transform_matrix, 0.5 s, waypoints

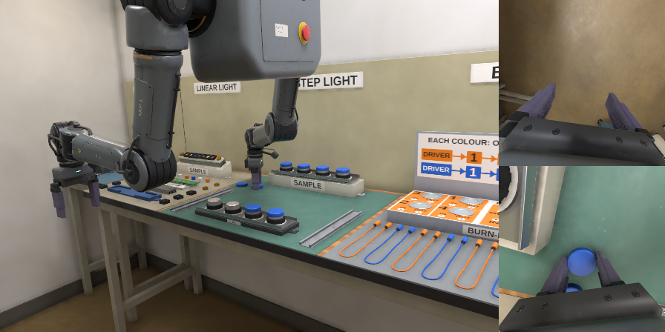R 420 -562 13, 0 0 -100, -42 91 0, 51. L 500 199 132, 0 0 -100, 0 100 0, 94. Base. Camera -520 766 450, 58 -79 -21, -81 -58 -6
right matrix: -0.907 -0.421 -0.001 0.420 -0.421 0.907 0.002 -0.562 0.000 0.002 -1.000 0.013; gripper: 0.051
left matrix: -1.000 0.000 0.000 0.500 0.000 1.000 0.000 0.199 0.000 0.000 -1.000 0.132; gripper: 0.094
base: 0.000 0.000 0.000

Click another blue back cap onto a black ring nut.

right matrix: -0.908 -0.419 0.003 0.400 -0.419 0.908 -0.003 -0.511 -0.001 -0.004 -1.000 0.073; gripper: 0.039
left matrix: -1.000 0.000 0.000 0.500 0.000 1.000 0.000 0.200 0.000 0.000 -1.000 0.132
base: 0.001 0.000 0.000
